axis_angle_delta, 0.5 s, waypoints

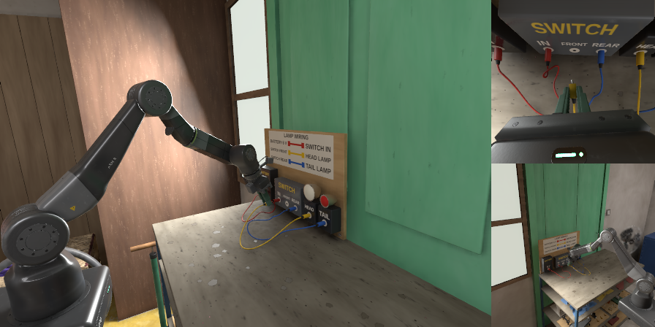R 737 211 90, 41 10 -91, 23 -97 0, 13. Base. Camera 354 -707 450, 31 93 -20, 94 -33 -7

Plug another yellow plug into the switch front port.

position: 5.6 0.9 -2.1; rotation: 0.01 -0.02 -1.00 6.9; gripper: 0.0
base: 0.0 0.0 0.0
